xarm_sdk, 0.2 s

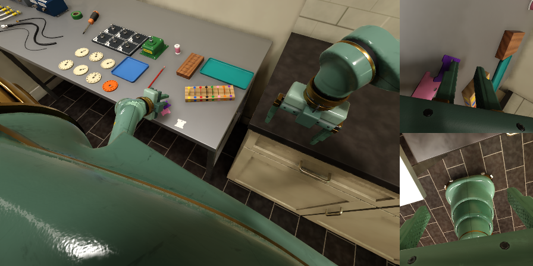R 404 -48 219, 0 0 -100, 0 -100 0, 110. L 413 414 26, 80 6 -60, 60 5 80, 23. Camera 90 33 606, 40 25 -88, 53 -85 0
right.set_servo_cartesian([404.5, -48.1, 219.2, -180.0, 0.0, 0.0])
right.set_gripper_position(850)
left.set_servo_cartesian([412.7, 413.5, 25.8, 126.7, 0.3, 94.3])
left.set_gripper_position(180)

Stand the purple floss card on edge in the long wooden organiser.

right.set_servo_cartesian([405.2, -47.2, 219.0, -180.0, 0.0, 0.0])
left.set_servo_cartesian([411.3, 422.0, 23.4, 127.0, 0.2, 94.3])
left.set_gripper_position(186)
